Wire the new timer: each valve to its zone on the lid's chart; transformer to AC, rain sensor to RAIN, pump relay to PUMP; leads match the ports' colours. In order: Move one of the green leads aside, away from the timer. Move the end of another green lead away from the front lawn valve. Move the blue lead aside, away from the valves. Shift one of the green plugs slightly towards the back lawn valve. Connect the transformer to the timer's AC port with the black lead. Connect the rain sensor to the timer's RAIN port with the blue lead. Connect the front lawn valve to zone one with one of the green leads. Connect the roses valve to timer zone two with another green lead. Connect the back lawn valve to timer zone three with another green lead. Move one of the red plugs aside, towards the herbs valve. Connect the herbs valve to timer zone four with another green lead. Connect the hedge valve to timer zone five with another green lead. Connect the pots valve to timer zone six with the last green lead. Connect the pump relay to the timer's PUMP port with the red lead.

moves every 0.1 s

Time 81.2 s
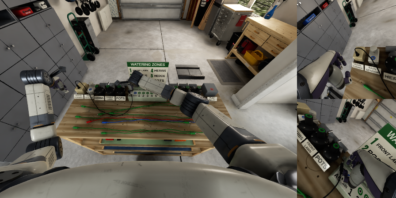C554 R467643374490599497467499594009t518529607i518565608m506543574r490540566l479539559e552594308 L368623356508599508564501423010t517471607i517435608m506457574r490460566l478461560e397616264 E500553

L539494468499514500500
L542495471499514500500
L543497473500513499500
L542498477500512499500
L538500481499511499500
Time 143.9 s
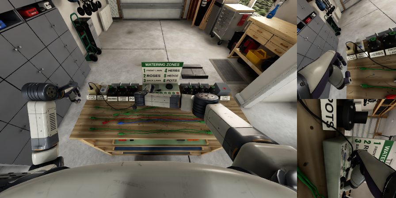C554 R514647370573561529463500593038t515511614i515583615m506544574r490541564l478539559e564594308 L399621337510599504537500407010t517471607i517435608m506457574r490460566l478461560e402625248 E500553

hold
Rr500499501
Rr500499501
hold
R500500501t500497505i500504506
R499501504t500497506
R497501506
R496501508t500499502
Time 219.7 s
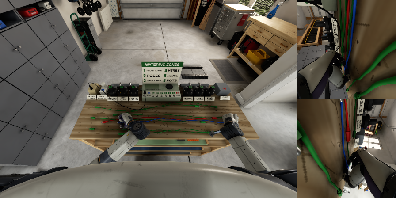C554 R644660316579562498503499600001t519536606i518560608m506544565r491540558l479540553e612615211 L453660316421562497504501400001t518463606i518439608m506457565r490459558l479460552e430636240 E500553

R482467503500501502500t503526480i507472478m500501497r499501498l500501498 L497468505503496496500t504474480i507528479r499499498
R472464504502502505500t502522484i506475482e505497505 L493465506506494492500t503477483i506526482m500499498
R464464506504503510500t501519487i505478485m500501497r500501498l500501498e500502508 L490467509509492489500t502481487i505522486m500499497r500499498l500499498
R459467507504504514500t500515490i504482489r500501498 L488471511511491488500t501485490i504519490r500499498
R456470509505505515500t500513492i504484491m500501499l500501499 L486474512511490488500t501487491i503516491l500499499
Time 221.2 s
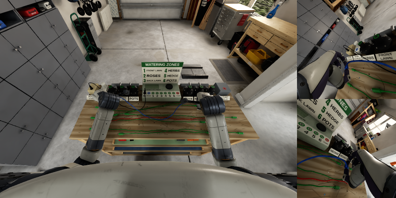C554 R574627331518598509529486595002t516535606i520559609m506545562r489543556l478542551e585633242 L431628340471595513559529425001t517464606i521441609m506455562r490457555l478458550e431635251 E500553

R449492515505505516500 L477493522511491488500e485494513
R449493516505504516500e475502522 L478495523511491488500e492495511
R449495518505504517500e493497522 L479497524511490487500e500497510
R451497518506505517500t503514492i501484489e501495522 L481499524511490487500t504486493i500515490e499497509
R452499519506505517500t504517489i502481486e496496520 L482500524511490488500t504485492i500517489e493496510
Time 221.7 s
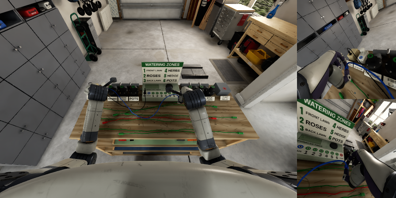C554 R547624340491598518541487590002t517535606i520559609m506545562r489543556l478542551e574634254 L421626352489595528577526442002t518465606i520441609m506455562r490457555l478458550e428633256 E500553

R451500519506504516500t504520487i503479484e495495520 L481502525511491488500t504486492i501515490e494496509
R449501521505504516500e498493522 L481505525511491488500e501497508
R451503523505505516500t503517490i503482487r500500499l501500499e502491523 L483508525510491488500t502483490i503515490e504498508
R453507525506505517500t503518489i504481487l501500500e502491523 L486510526511490487500t501480488i504517489e497496508
R456510527506504517500t504521486i505479484e498493519 L488512526511490487500t502478485i505520487e495497508
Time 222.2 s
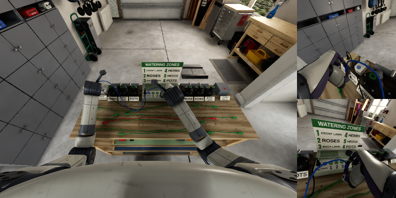C554 R521626352466589529552492585002t517535606i518559609m506545562r490543555l478542550e573630265 L413629366504589545590516460002t521465607i518441608m506455562r490457555l478458550e426631261 E500553

R458513529506504517500t504524484i505477482e496493518 L488514526511490488500t502475482i506522484e502498508
R460516532505504516500t504526481i506475479e499490521 L490516526511490488500e502497508
R468520533504504513500t504528478i507473476r500500501e503487524 L492519525510491489500i505522484e498496507
R478522532503502508500e499489520 L494520526508493491500t502473479i506524481e500496509
R487522528502501504500e493494513 L496521524506495493500t502471477i507526479e505497510
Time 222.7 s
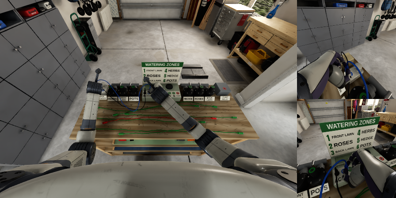C554 R503634368450578537557497582002t519535607i518559609m506545562r490543556l478542551e572625276 L409638380512579560597504476002t521465607i518441608m506455562r490457555l478458550e426630265 E500553

R493518523e491497508 L498518519
R498512515 L499513512
R500506507500500501500t503527479i507473477r500500499 L500506506i507526480
Rt502523483i506476481m500500499r500501498l500500499 Lt501475481i506523483m500500499
Rt501520487i505479485m500501498 Lt500479485i504520487m500499498r499499498l500499499
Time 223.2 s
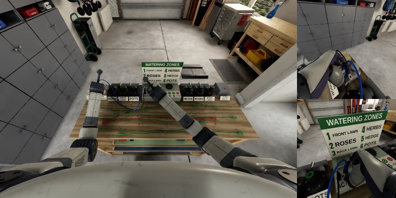C554 R502639374449577538558498582002t519535607i518559609m506546562r490544555l478542550e570624278 L408643385513578562597502477002t521465607i518441608m506455562r490457555l478458550e428628269 E500553

Rt500516490i504483489r500501498 Lt499483489i503516490
Rt500513491i503485490m500500499r500500499 Lt499485491i503514492m500499500r500500499
Rm500499501r500500501 Li503516491m500501501l501501501
hold
hold
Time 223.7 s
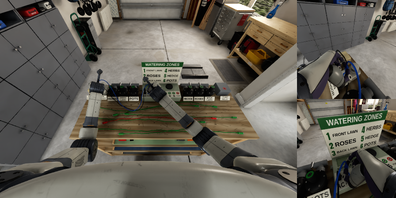C554 R502639374449577538558498582002t518535606i520559609m506545561r490544555l478542550e570624278 L408643385513578562597502477002t520465607i518441608m506455561r490456554l478458550e428629269 E500553

Lt499484490m500500501r500500501
R499501500 L500501500
R498507497499500499500 L502506499e496500498
R498513495498500498500 L504511498499500500500e496500497
R499513496 L503512498e498500498
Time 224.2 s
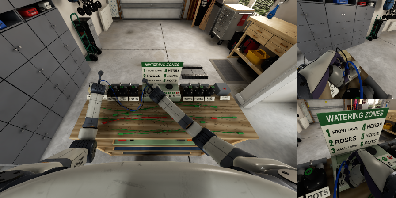C554 R502641373450579537558498582002t517535606i520559609m506545561r490544555l478542550e569625278 L409645384512578561597502477002t519465607i518441609m506455562r490457555l478458551e427629268 E500553

R500509499 L501509500
R501506501 L499506501
R501504502 L498504501
R501503502 L498503501
R500503502 L498504500t502483490i504517489
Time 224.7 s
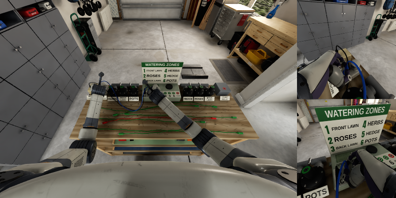C553 R502645373450579537558498582002t517535606i520558609m506545561r490544555l478542550e569625277 L409648385512578561597502477002t518465607i518441609m506455562r490457555l478458551e427629268 E500553

R500504501t502513493m500500501l501499501 L500505500t503480487i505520486
R500505501t502515492i501484489r500499500 L501507501t502477485i505522484
Rt503518490i502482487 Lt502474482i506525481
R500504501499500500500t504521488i503479485 L501505501499500499500t503472479i507527479
Rt504524485i504477482 Lt503470476i507528476
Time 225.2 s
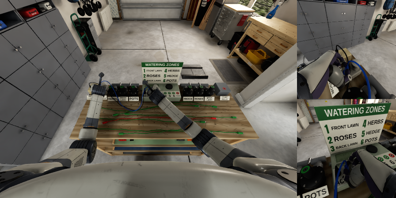C553 R502646373450579537558498582002t518534606i519559608m506545562r490543556l478541550e569626277 L408649385512578561597502477002t519465607i518441609m506455562r490457555l478458551e427629268 E500553

Rt504526482i506475480
Rt504529479i507473477 L501505500
hold
hold
Ri507473477
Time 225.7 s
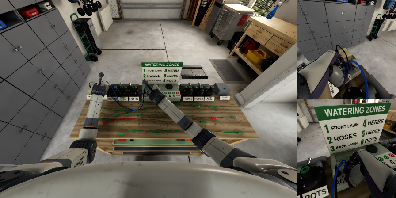C553 R502646373450579536558498582002t519535607i518559608m506545562r490543556l478541550e569625277 L408649385513578561597502477001t519464607i518440609m506455562r490457555l478458551e427629268 E500553

hold
R500504500 L501506501
R500506500 L501509500
R499508500 L501510500
R499510500 L501512500
